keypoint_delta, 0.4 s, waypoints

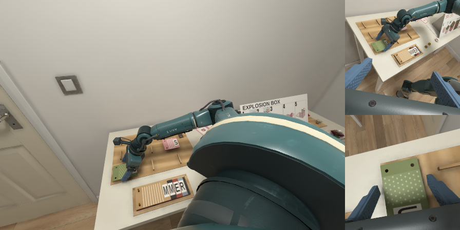R -216 541 350, -52 84 -15, -27 1 96, 88. L -280 233 66, 46 61 65, 87 -14 -48, 110. Base. Camera 570, 0 57 82, 100 0 0

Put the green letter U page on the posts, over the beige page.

R499502500497502518507502482 L500500500 B500501500
